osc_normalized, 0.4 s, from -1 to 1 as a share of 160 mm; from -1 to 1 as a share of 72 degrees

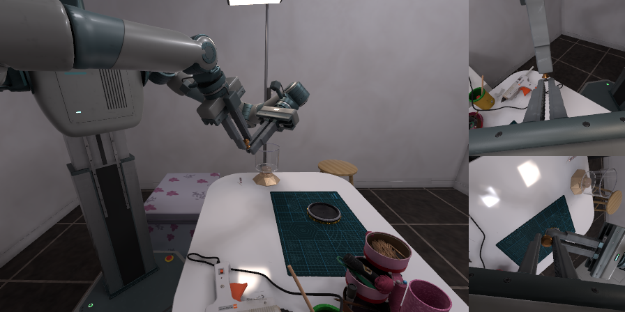R 499 258 1089, 0 53 -85, -13 84 53, 23. L 500 287 1058, 0 -85 -53, -100 0 0, 8. Camera 925 -165 1272, -69 62 -36, 68 74 -3

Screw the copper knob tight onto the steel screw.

[0.000, 0.000, 0.002, 0.004, 0.352, -0.569, 1.00, 0.000, 0.000, 0.000, 0.000, 0.000, 0.000, 1.00]
